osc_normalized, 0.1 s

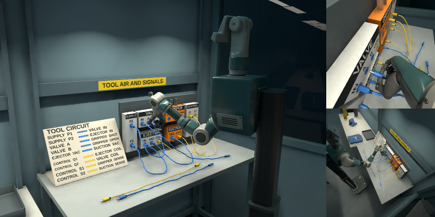R 645 -183 213, 55 16 -82, -24 -91 -34, 1, tips 18 35 106, 19 58 109, 7 45 63, -10 43 56, -22 42 51. Base. Camera -340 1050 661, 58 -79 -21, -81 -59 1

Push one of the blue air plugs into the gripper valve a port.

[0.022, -0.002, 0.001, 0.000, 0.000, 0.000, 1.00, 0.000, 0.000, 0.000, 0.000, 0.000, 0.000, 0.000, 0.000, 0.000, 0.000, 0.000, 0.000, 0.000, 0.000, 0.000, 0.000, 0.000, 0.000]
